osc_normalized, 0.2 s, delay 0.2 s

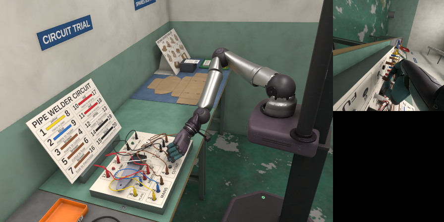R 431 334 850, 72 42 -55, -50 86 0, 0, tips 19 35 106, 19 55 108, 7 45 65, -10 42 58, -22 41 52. Base. Camera -59 1083 1591, 46 -73 -50, -86 -50 -7

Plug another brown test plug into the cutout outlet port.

[-0.011, -0.006, -0.011, 0.000, 0.000, 0.000, 1.00, 0.000, 0.000, 0.000, 0.000, 0.000, 0.000, 0.000, 0.000, 0.000, 0.000, 0.000, 0.000, 0.000, 0.000, 0.000, 0.000, 0.000, 0.000]
